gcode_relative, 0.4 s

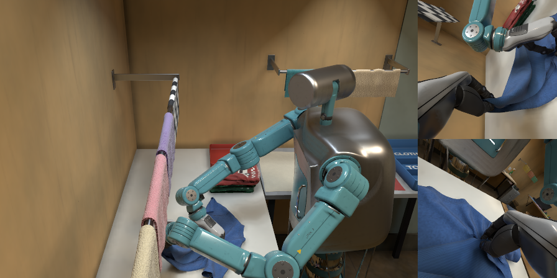R 443 97 22, 0 0 -100, -84 54 0, 0, tips 16 42 123, 20 56 125, 4 55 124. L 609 201 127, 33 -13 -93, -27 94 -22, 0, tips 12 -43 124, 25 -46 124, 4 -53 126. Base. Camera 453 1142 986, 1 -89 -45, -100 -1 0

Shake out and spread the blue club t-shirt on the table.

T1 G91 G1 X-8.4 Y6.0 Z0.3
